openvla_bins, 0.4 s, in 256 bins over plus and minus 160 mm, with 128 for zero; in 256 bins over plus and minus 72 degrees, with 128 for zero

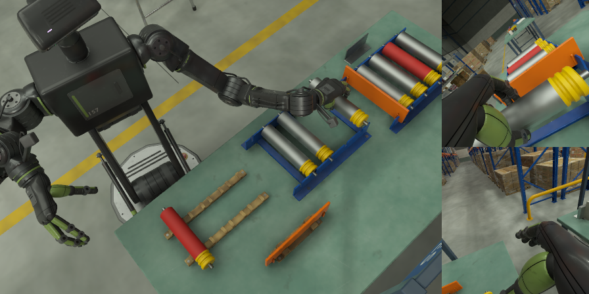R -295 149 878, 80 32 50, 0 84 -54, 96, tips 15 -12 123, 21 106 124, 4 106 125, -13 107 122, -28 104 102. L 388 -154 1318, 37 21 90, -67 74 11, 43, tips 16 -18 124, 24 -76 125, 7 -76 125, -10 -43 56, -22 -42 51. Base. Camera 1240, -9 -46 -88

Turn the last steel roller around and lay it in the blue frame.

128 128 128 128 128 128 255 128 128 128 128 128 128 128 128 128 128 128 128 128 128 128 130 137 147 129 127 128 75 128 128 128 128 128 128 128 128 128 128 128 128 128 128 128 128 128 128
